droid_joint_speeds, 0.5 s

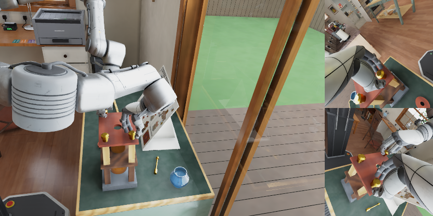R joints 77 54 -84 90 129 -65 -84, 606 -177 288, 1 1 -100, -51 86 0, 31, tips 15 27 134, 26 74 135, 7 74 135, -11 44 71. L joints 93 39 -102 111 112 -28 -35, 512 -34 287, 0 1 -100, 30 95 0, 31, tips 15 -27 134, 26 -74 135, 6 -74 135, -11 -43 71. Torso joints 922. Base. Camera 518 -844 866, 23 79 -57, 97 -21 9

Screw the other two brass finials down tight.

[0.04, -0.20, 0.03, -0.23, -0.02, -0.48, -0.53, 0.70, 0.000, 0.000, 0.000, 0.000, 0.000, 0.000, 0.000, 0.000, 0.000, 0.000, 0.000, 0.000, -0.03, 0.11, -0.26, 0.24, -1.58, 0.28, 1.91, 0.71, 0.000, 0.000, 0.000, 0.000, 0.000, 0.000, 0.000, 0.000, 0.000, 0.000, 0.000, 0.000, -0.003, 0.000, 0.000, 0.000]
